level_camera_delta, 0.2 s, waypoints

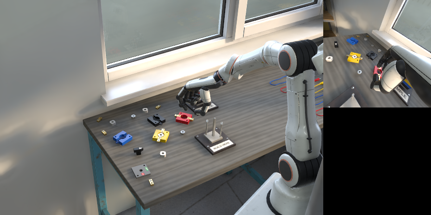R 127 1056 1419, -19 96 -19, -85 -7 53, 15, tips 24 41 155, 24 93 157, 9 62 105, -14 57 93, -31 55 84. Base. Camera 1128, 0 59 81, 100 0 0

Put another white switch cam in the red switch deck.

R496455437500529498500t500499500i500500500m500500499r500500500l501501500 B500500500
